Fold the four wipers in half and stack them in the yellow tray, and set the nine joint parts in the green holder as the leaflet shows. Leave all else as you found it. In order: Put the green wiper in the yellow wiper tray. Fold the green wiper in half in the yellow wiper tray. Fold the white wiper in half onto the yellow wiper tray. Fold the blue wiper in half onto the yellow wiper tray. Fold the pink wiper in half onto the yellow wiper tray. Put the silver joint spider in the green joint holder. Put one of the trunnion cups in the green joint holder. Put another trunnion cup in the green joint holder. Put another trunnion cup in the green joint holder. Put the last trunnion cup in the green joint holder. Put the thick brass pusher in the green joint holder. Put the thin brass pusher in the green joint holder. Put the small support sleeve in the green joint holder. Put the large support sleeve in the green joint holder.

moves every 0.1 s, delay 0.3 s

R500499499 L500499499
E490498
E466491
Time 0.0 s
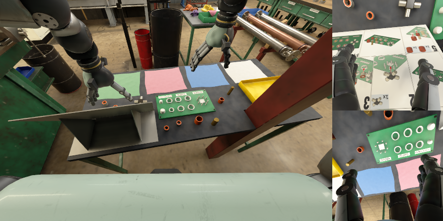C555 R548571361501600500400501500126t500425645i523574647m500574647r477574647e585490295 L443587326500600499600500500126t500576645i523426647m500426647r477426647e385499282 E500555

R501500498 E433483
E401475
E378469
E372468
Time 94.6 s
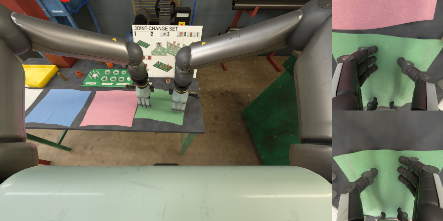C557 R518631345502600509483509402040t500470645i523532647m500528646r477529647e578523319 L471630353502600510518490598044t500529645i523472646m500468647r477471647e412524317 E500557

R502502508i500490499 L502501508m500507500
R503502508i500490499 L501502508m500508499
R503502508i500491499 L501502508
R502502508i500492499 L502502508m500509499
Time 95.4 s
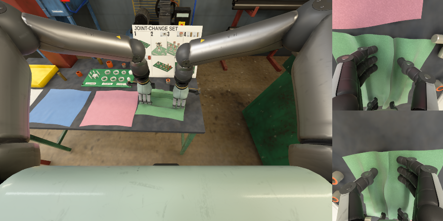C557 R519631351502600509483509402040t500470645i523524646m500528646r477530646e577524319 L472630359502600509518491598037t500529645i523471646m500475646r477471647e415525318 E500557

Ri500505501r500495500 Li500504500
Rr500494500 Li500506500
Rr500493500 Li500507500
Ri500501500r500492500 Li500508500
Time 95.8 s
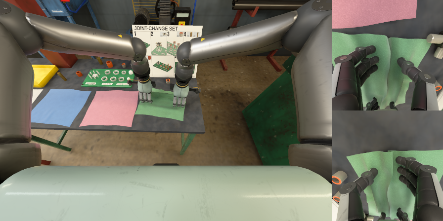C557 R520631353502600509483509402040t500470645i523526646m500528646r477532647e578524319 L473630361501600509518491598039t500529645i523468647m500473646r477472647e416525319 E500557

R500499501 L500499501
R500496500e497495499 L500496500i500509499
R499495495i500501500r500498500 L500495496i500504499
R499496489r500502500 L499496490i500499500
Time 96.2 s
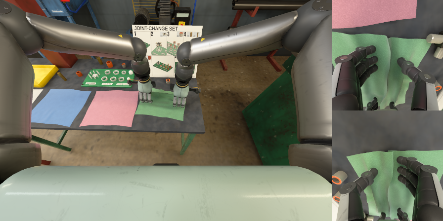C557 R520631353502600509483510402040t500470645i523527647m500528646r477527647e577524319 L473630361501600509518490598040t500529645i523472647m500472646r477472647e416525319 E500557

R499498487r500503500 L498498487i500497500
R498500488r500503500 L498500488
R498503493 L499503493i500498500
R500505498 L500504497
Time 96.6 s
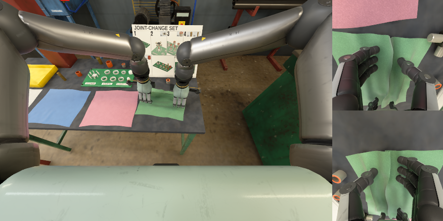C557 R519629350502599510483510402040t500470645i523528647m500528646r477526647e578522318 L472628358502599510518490598040t500529645i523474646m500472646r477472647e414524317 E500557

L500503499
R501501500 L500501500
R501502501i500499500 L500501502
R501502504 L501501504i500499500
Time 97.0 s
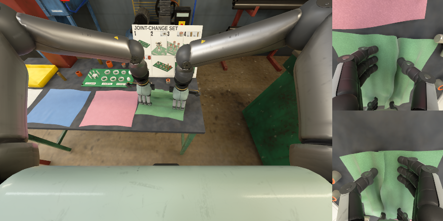C557 R519631348502599510483510402040t500470645i523529646m500528646r477528647e578523318 L472630356502599510518490598040t500529645i523473646m500472646r477472646e413525317 E500557

R502502506 L501501505
R502502506i500498500 L501501506
R502502507i500498500 L501501507r500503500
R502502507 L501501507r500504500
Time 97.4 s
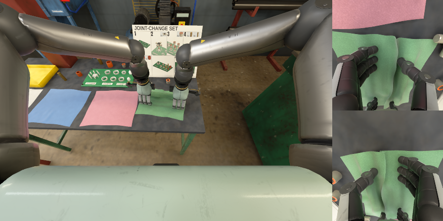C557 R519631350502600509483509402040t500470645i523529647m500528646r477530647e578523319 L472630358502600510518490598040t500529645i523472646m500472646r477469647e414525318 E500557

R502502506r500493499 L501501506r500505500
R502502506r500492499 L501501506r500506500
Rr500491499
R501501502r500492499 Lr500506499
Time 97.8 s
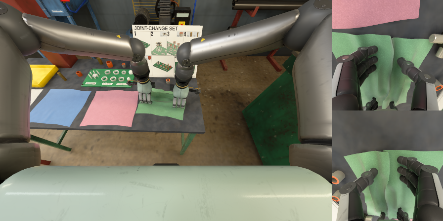C557 R519631352501600509483509402040t500470645i523528647m500528646r477533647e578524319 L472630360502600510518490598040t500529645i523472646m500472646r477469647e415525318 E500557

Rr500497500
Rr500501500 Lr500506499
Rr500503501 L501501500
Ri500497500 Lr500503500
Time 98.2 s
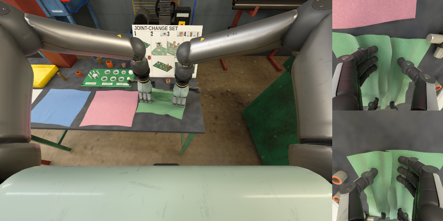C557 R520631353502600509483509402040t500470645i523530646m500528646r477525646e577524319 L473630361502600510518490598040t500529645i523472646m500472646r477472647e415526318 E500557

Ri500496500 Li500501501m500499501
Lr500501501
Rt500503500m500497500r500497500 Lt500497500i500503500m500502500r500503500
Rt500507500i500493500m500493500r500495500 Lt500493500i500506500m500506500r500505500
Rt500510500i500490500m500490500 Lt500490500i500509500m500509500r500505500
Rt500505500i500495500m500495500r500495500 Lt500495500i500510500m500505500r500505500
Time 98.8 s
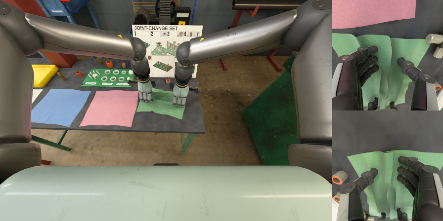C557 R520631353502600509483510402039t500471645i523530647m500527646r477527647e577524319 L473630361502600510518490598039t500529645i523472647m500473647r477474647e416526319 E500557

Rt500505500i500502500m500495500r500495500 Lt500495500i500501500m500505500r500505500
Rt500504500m500497500r500495500 Lt500499500i500501500m500501500r500501500
Rt500502500i500497500m500499500r500499500 Lt500496499i500502499m500502499r500502499
Rt500505498i500494499m500498499r500498499 Lt500494498i500505499m500503499r500503499
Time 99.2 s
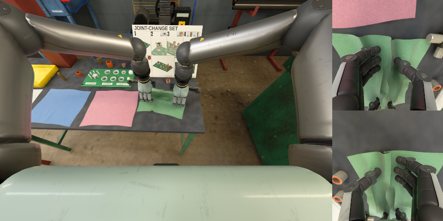C557 R520631353502600509483510402025t500478645i523525647m500520646r477522647e577524319 L473630361502600510518490598025t500522645i523478647m500479647r477479647e416526319 E500557

Rt500501500i500497500m500499500r500498500 Lt500492497m500504499r500504499
Ri500495500 Li500504499
Lt500495499i500503500m500503500r500503500
Ri500496500 Li500503500m500503500
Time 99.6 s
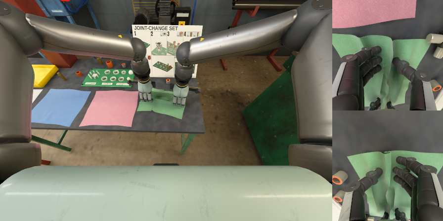C557 R520631353502600510483510402019t500481644i523524646m500517646r477519646e577524319 L473630361502599510518490598019t500518644i523480646m500482646r477481646e416526318 E500557

Ri500495500 Lr500503500
Lt500498500i500502500m500502500
Ri500495500 Lt500500501
Ri500498500 Lt500501501
Rt500503499m500499499r500498499 Lt500502501
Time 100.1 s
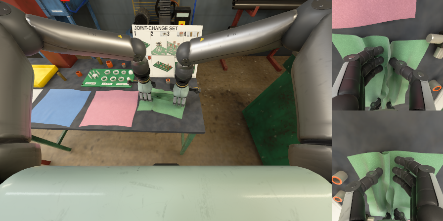C557 R520631353502600510483510402018t500481645i523522646m500517646r477517647e577524318 L473630361502599510518490598009t500512642i523484646m500486646r477484646e416526318 E500557

Rt500506498i500497499m500497499r500496499 Lt500502501
Rt500508498m500496499r500496499 Li500499501m500499501r500500501
Rt500506498 Lt500502502r500499501
Ri500497500r500498500 Lt500502501
Rt500501500i500498500
Rt500499501i500499500m500500501
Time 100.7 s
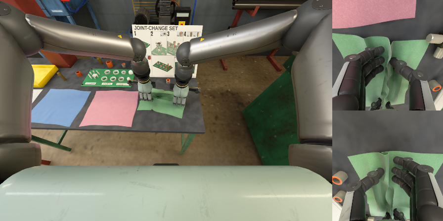C557 R520631353502600510483510402012t500485643i523520646m500515646r477514646e577524318 L473630361502599510518490598009t500513643i523485646m500486646r477485646e415526318 E500557

Rt500498501
Rt500498501
Rt500498501r500501500
Rt500498501m500501500
R500498499t500492502i500505501m500507501r500507501 L500498499t500504500i500496500m500496500r500496500e503497500
R500496499t500482502i500514501m500517501r500518502 L500496499t500512501i500490501m500489501r500489501
R500496499t500475501i500519501m500523500r500521501 L500495499t500516500i500486500m500484500r500485500
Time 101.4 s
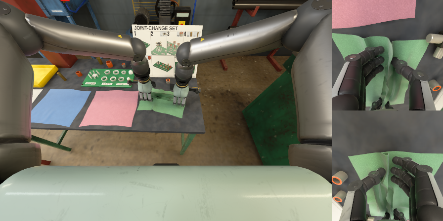C557 R520631353502600510483510402010t500486644i523518646m500513646r477513646e577524318 L473630361502599510518490598012t500515644i523484646m500486646r477485647e415526318 E500557

R500496499t500479500i500516500m500519500r500520500 L500496499t500514500i500488500
hold
Lt500505500
hold
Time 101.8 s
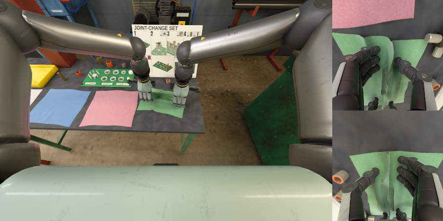C557 R520630353502599510483510402044t500469646i523532647m500531647r477530647e577523318 L473629361502599510518490598034t500526645i523474647m500474647r477474647e416524318 E500557

Ri500501500 Lr500499500
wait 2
L500501499
L500502499
L500503499
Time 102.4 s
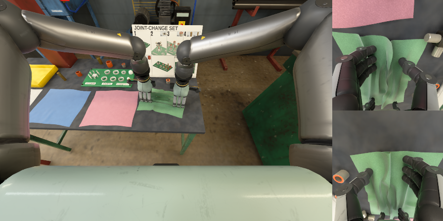C557 R520630353502599510483510402061t500460645i523539647m500538647r477538647e577523318 L473629361502599510518490598045t500532645i523469647m500469646r477470647e416524318 E500557

L500503499
Rr500501500
hold
hold
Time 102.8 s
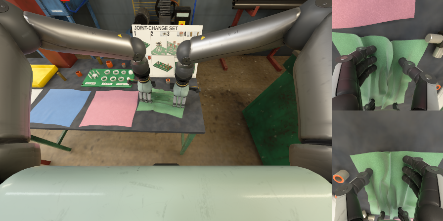C557 R520630353502599510483510402061t500460645i523539647m500538647r477538647e577523318 L473629361502599510518490598045t500532645i523469646m500470646r477469646e416525318 E500557

R500501499
R500503499
R501503499 Li500499501m500498501
R501503499 Lr500499501
Rm500501500
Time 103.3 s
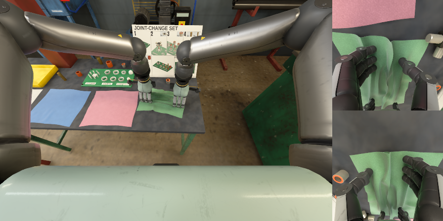C557 R520630353502599510483510402061t500460645i523539647m500538647r477538647e577523318 L473630361502600510518490598045t500532645i523469646m500470646r477470646e416525318 E500557

hold
Ri500501500 Lr500498500
Rm500501500r500502500
Rt500502500i500498500m500499500r500499500 Lt500498500i500501500m500501500r500502500
Rt500505500i500495500m500495500r500495500 Lt500495500i500505500m500505500r500506500
Rt500509500i500491500m500491500r500491500 Lt500492500i500509500m500509500r500509500
Rt500511500i500488500m500488500r500488500 Lt500489500i500512500m500511500r500512500
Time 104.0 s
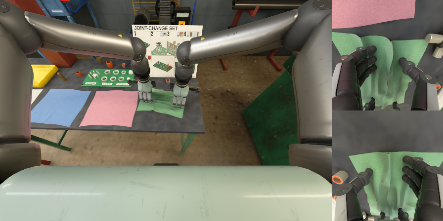C557 R520630353502600509483510402061t500460645i523539646m500538647r477538647e577524318 L473629361502600510518490598045t500532645i523469647m500470647r477469647e416525318 E500557

Rt500512500i500488500m500488500r500488500 Lt500489500i500512500m500511500r500511500
Rt500512500i500488500m500488500r500488500 Lt500497499i500504499m500501499r500501499
Rt500513500i500488500m500487500r500489500 Lt500499500i500501500m500501500r500501500
Rt500506500i500488500m500492500r500495500 Lt500498500m500503500r500503500
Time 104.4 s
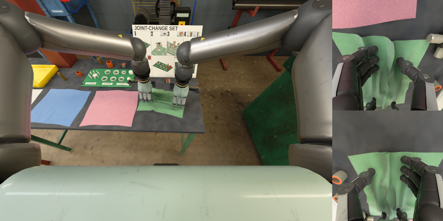C557 R520631353502600509483509402049t500466645i523533647m500533647r477532647e577524319 L473630361502600509518490598031t500526645i523473647m500477647r477477647e416525319 E500557

R500501500t500506500i500495500m500502500r500494500 Lt500499500i500501500m500501500r500501500
Rt500501500m500501500r500499500 Lt500495498i500503499m500502499r500502499
Rt500505498i500499499m500496499r500497499 Lt500498500i500503500m500502500r500502500
Rt500502500i500498500m500498500r500498500 Li500504500
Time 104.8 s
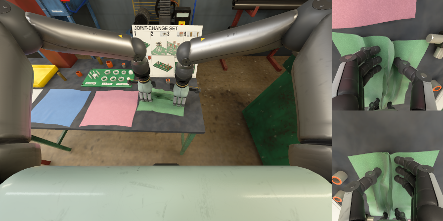C557 R520631353502600509483510402025t500479645i523519647m500522647r477520647e577524319 L473630361501600510518490598021t500521645i523477646m500482647r477482647e416525318 E500557

Ri500498500m500495500r500498500 Lt500499501
Rt500499500i500501500m500499500r500501500 Li500504500
Rt500503499i500498500m500498500r500498500 Li500505500
Rt500501500i500499500m500497500r500499500 Lt500501500i500500501
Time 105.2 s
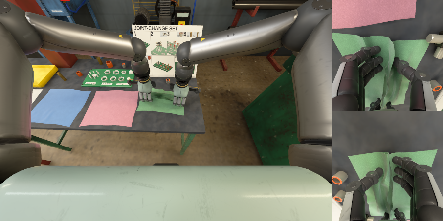C557 R520631353502600510483510402020t500482645i523517647m500519646r477517646e577524319 L473630361502600510518490598017t500518645i523478646m500484647r477484647e416525318 E500557

Rt500500501i500498500m500496500 Lt500497499i500502499m500502499r500502499
Rt500499500 Lt500494498i500503499m500504499r500504499
Rt500499500m500497500 Lt500492498i500505499m500505499r500505499
Lt500493498
hold
Lt500499500
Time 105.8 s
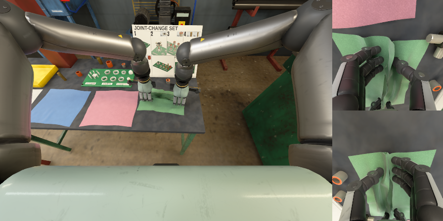C557 R520631353502600510483510402016t500483645i523516646m500516646r477516646e577524318 L473630361502600510518490598011t500515644i523479646m500486646r477486646e416525318 E500557

Rm500501500 Lt500501501
L500500499t500502501i500501500
R500501499 Lt500503502m500499501r500500501
Ri500500501 Li500500501r500499501
Rm500501500 Lt500502501
hold
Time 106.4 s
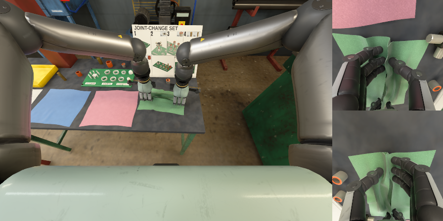C557 R520631353502599510483510402015t500482645i523515646m500515646r477516646e577524318 L473630361502599510518490598006t500512644i523482646m500488646r477488646e416525318 E500557

L500501500
hold
R501502500
hold
Ri500501500
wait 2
Rt500503500i500497500m500497500r500497500 Lt500498499i500502500m500502500r500502500
Rt500505500i500496500m500496500r500496500 Lt500494498i500503499m500503499r500503499
Rm500496500r500496500 Lt500493497i500504499m500504499r500504499
Rt500505500i500496500m500495500r500495500 Lt500494498i500504499
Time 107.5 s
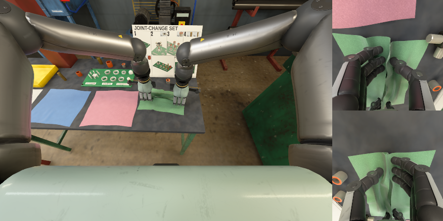C557 R520631353502600510483510402016t500482645i523515646m500516646r477516646e577524319 L473630361502599510518490598008t500513645i523482646m500488646r477488646e416525318 E500557

Rt500505500i500496500m500495500r500495500 Lm500503499r500503499
Rt500505500i500495500m500495500r500495500 Lt500497499i500503500
Rt500505500i500495500m500495500r500495500 Lt500496499i500503500
Rt500505500i500495500m500494500r500495500 Lr500502499
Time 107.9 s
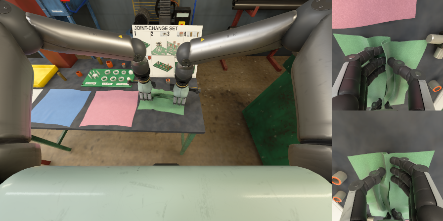C557 R520631353502600509483510402006t500488645i523513646m500512647r477511647e577524319 L473630361502599510518490598000t500508643i523484645m500490646r477491646e416525319 E500557

Rt500505500i500495500m500499500r500495500 Lm500504499
Rt500506500i500495500r500495500 Li500502500r500502500
Rt500507499i500495500m500499499r500494500
Rt500502499i500494500 Lr500503500
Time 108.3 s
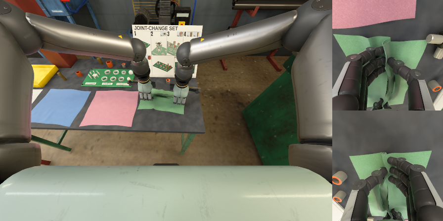C557 R520631353502600510483510402002t500491645i523508647m500511648r477507647e577524319 L473630361502599510518490598000t500508643i523487646m500490646r477492645e416525319 E500557

Rt500505498i500498499m500497499r500497499 Lt500495498r500503499
Rt500508496i500496498m500494498r500495497 Lm500505498
Rt500512495i500495497m500493498r500494497
Rt500512495r500493497
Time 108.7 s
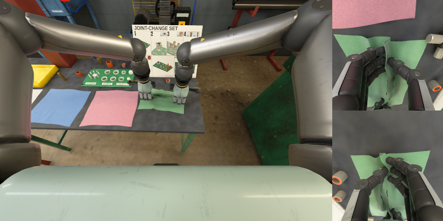C557 R520631353502600510483510402002t500492646i523505648m500512647r477504648e577524319 L473630361502599510518490598000t500508643i523488646m500490646r477493646e416525318 E500557

L500500499
Rt500511495
Rr500495498
hold
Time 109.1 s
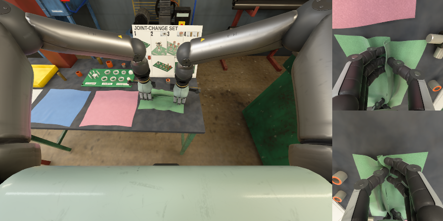C557 R520631353502600510483510402000t500494646i523501645m500512647r477503647e577524319 L473630361502599510518490598000t500508643i523488646m500490646r477493646e416525318 E500557

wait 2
R500499500 L500498499
R500496500 L500494499
R501492499 L500490499
R501488498 L501487499i500501500
R500486498 L501486498
R500486498501500500500m500491497 L500487498500499501500
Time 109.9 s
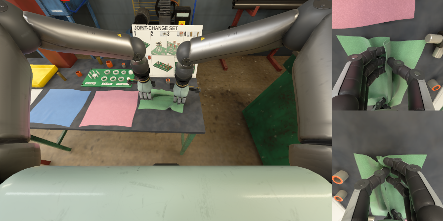C557 R520629353502600510483510402000t500496645i523501645m500513648r477501646e578523318 L473628361502599510518490598000t500508643i523488646m500490646r477494645e415524317 E500557

R501487499 L500487499
R501487499e499491497 L501487499500499500500
R500487499500499500500 L500487498501498500500
R499487499501498500500 L499487498501498500500
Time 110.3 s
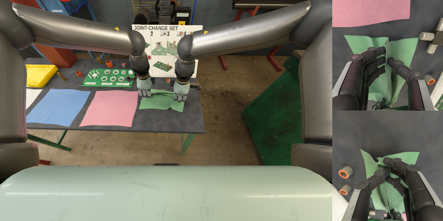C557 R520624353502599511483511402000t500496645i523500645m500513648r477500646e579520317 L473622361501599510517490598000t500508643i523489645m500490646r477494645e415521317 E500557

R500487499501497500500 L500487498501498500500
R500486500 L501487498500498500500
R500487500501498500500 L500487497500498500500
R501487500501498500500 L500486498501498500500
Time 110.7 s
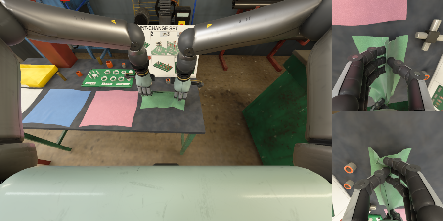C557 R520619353502599511485512402000t500496645i523500645m500513648r477500646e579517315 L473618360501599511515489598000t500508643i523489645m500490646r477494645e415519315 E500557

R501487500501498500500 L500487497501498500500
R500487501501498500500 L500487497501498500500
R500488501501498500500 L499487497501498500500
R500487501501498500500 L499487497501498500500
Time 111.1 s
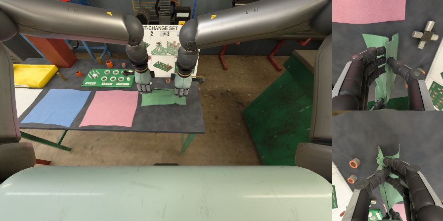C557 R520614353501599513488513402000t500496645i523500645m500513648r477500646e580513314 L473612360501599512512488599000t500508643i523489645m500490646r477494645e414516314 E500557

R500487500500498500500 L500487497500498500500e500492496
R500487500500498499500 L500487497500498500500e502492497
R500487502501498499500 L500486497501498500500e500493497
R500487502501498500500 L500487496501498500500e499495497
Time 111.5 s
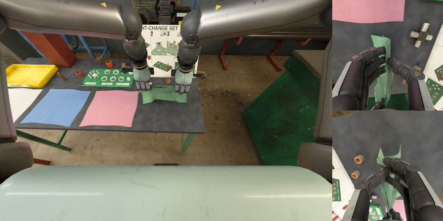C557 R520608354501599514491514401000t500496645i523500645m500513648r477500646e581511312 L472607359500599513509487599000t500508643i523489645m500490646r477494645e413513312 E500557

R500489501501498500500 L500488496501498500500e499495497
R501490501501498500500 L500489497501498500500
R501491501 L500492497
R500494500 L500495498500499500500
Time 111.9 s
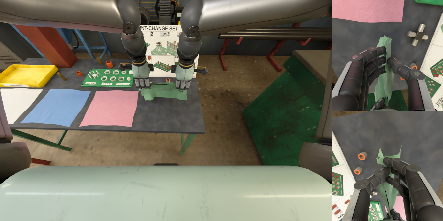C557 R520603355501599515494515401000t500496645i523500645m500513648r477500646e580508311 L472602358500599515506485599000t500508643i523489645m500490646r477494645e412510311 E500557

R500497500 L500496499
hold
R500499499
hold
